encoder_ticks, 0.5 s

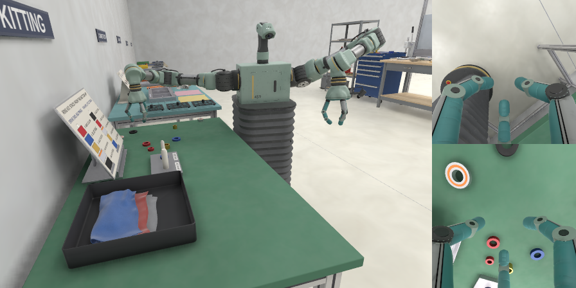R joints 88 119 -75 95 -134 129 13, 126 -685 115, 1 0 -100, -12 99 0, 66, tips 0 -41 147, 35 20 147, -36 20 147. L joints 131 42 -127 116 -98 79 42, 467 220 140, 17 0 -99, 99 0 17, 38, tips 0 27 146, 23 -13 146, -23 -13 146. Torso joints 312. Base. Camera 1505 -348 481, -93 4 -37, 6 100 -5
3055,3406,1193,3134,524,3517,2199,66,0,-41,147,35,20,147,-36,20,147,3536,2522,598,3373,934,2946,2525,38,0,27,146,23,-13,146,-23,-13,146,312,0,0,2048

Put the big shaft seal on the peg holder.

3071,3458,1140,3045,525,3465,2141,65,0,-41,147,36,21,146,-35,20,147,3534,2521,598,3374,932,2944,2527,37,0,28,146,23,-13,146,-24,-13,146,314,0,0,2048
